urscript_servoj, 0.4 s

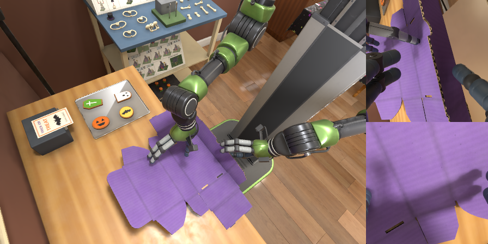R joints -18 5 83 18 -94 24, 517 -47 832, 48 15 -86, 87 -22 45, 126, tips 0 -75 145, 12 74 147, -12 74 147. L joints -22 -31 110 11 -64 -20, 342 53 852, 63 -56 -54, -47 28 -84, 59, tips 0 39 145, 12 -38 146, -12 -38 146. Torso joints 734. Base. Camera 680 145 1486, -36 -37 -86, -82 56 11
servoj([-0.3090, 0.0844, 1.4522, 0.3065, -1.6390, 0.4199]) # right
rq_move(0) # right
set_thumb([0.000, -0.075, 0.145]) # right
set_index([0.012, 0.074, 0.147]) # right
set_middle([-0.012, 0.074, 0.147]) # right
servoj([-0.3785, -0.5418, 1.9154, 0.1907, -1.1130, -0.3446]) # left
rq_move(135) # left
set_thumb([0.000, 0.039, 0.145]) # left
set_index([0.012, -0.038, 0.146]) # left
set_middle([-0.012, -0.038, 0.146]) # left
set_torso([0.734])
set_base([0.000, 0.000, 0.0000])

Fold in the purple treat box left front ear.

servoj([-0.3223, 0.0642, 1.4458, 0.2919, -1.5868, 0.4239]) # right
set_thumb([0.000, -0.087, 0.139]) # right
servoj([-0.0778, -0.4330, 1.9027, 0.0873, -1.4339, -1.0858]) # left
set_torso([0.733])
set_base([0.000, 0.000, 0.0002])
